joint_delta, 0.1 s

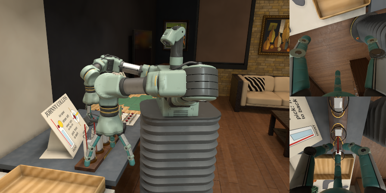R joints 102 16 -97 101 -112 106 96, 451 -28 234, -2 -6 -100, -70 72 -2, 30, tips 0 -23 147, 20 11 146, -20 12 147. L joints 1 110 0 124 -102 96 -87, 320 439 272, 0 0 -100, 0 -100 0, 142, tips 0 82 147, 71 -41 147, -71 -41 147. Torso joints 439. Base. Camera 251 1141 670, -6 -96 -26, -100 6 1

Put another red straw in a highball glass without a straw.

R533500512490523524479508t500496500i504502500m497501500 B500500500
